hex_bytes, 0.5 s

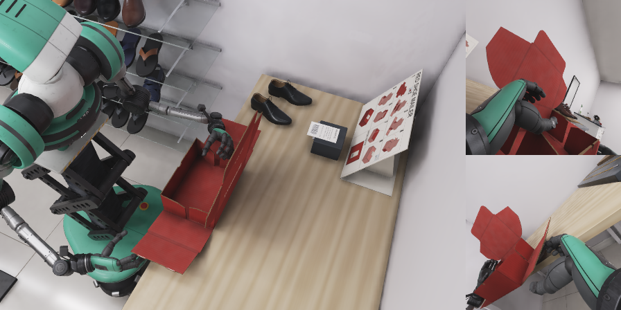R -314 1133 503, 65 4 76, 76 -6 -64, 77, tips 15 1 124, 21 93 125, 4 93 125, -13 93 121, -27 94 107. L -63 1049 803, -37 3 -93, -75 57 32, 52, tips 23 -17 125, 21 -83 125, 4 -84 125, -13 -85 121, -26 -89 109. Base. Camera 1952, 1 80 60, 100 -1 0

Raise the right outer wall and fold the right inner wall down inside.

99C8A697C74772319231C8008008008008008008008008008008008008008008007F780481580080080064A800800800800800800800800800800800800800800800800800800
